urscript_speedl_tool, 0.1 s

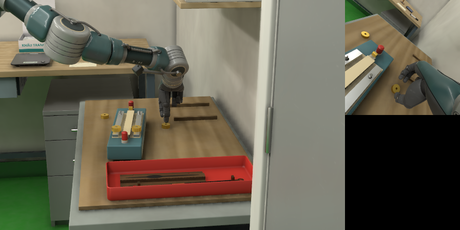R -19 573 1670, 0 100 0, -9 0 100, 34, tips 15 22 124, 23 72 125, 6 71 125, -10 40 66, -22 39 59. Base. Camera 623, 0 32 95, 100 0 0

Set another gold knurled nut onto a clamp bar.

speedl(in_tool([0.002, 0.000, 0.004, 0.04, -0.01, -0.03]), a=5)
rq_move(164)
set_thumb([0.000, 0.000, 0.000])
set_index([0.000, 0.000, 0.000])
set_middle([0.000, 0.000, 0.000])
set_ring([0.000, 0.000, 0.000])
set_little([0.000, 0.000, 0.000])
set_base([0.000, 0.000, 0.00])
